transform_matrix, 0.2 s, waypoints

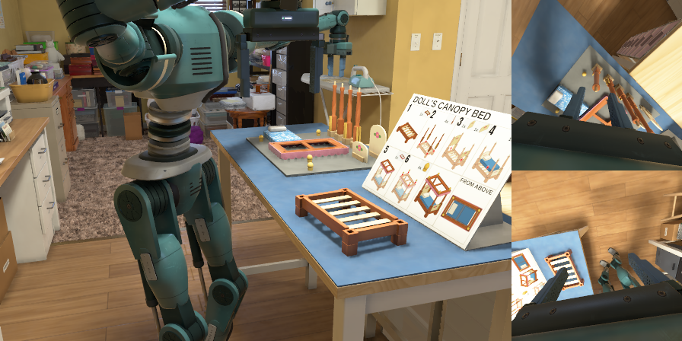R 456 -347 361, 0 0 -100, -72 -70 0, 110. L 220 793 264, -1 0 -100, 94 -34 -1, 42. Base. Camera 750 -1055 462, -41 86 -30, 90 43 -1
right matrix: 0.696 -0.718 0.000 0.456 -0.718 -0.696 0.001 -0.347 0.000 0.000 -1.000 0.361; gripper: 0.110
left matrix: 0.339 0.941 -0.010 0.220 0.941 -0.339 0.002 0.793 -0.002 -0.010 -1.000 0.264; gripper: 0.042
base: 0.000 0.000 0.000

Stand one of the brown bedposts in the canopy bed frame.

right matrix: 0.696 -0.718 0.000 0.456 -0.718 -0.696 0.001 -0.346 0.000 0.000 -1.000 0.361
left matrix: 0.341 0.940 -0.008 0.221 0.940 -0.341 0.001 0.793 -0.002 -0.008 -1.000 0.264
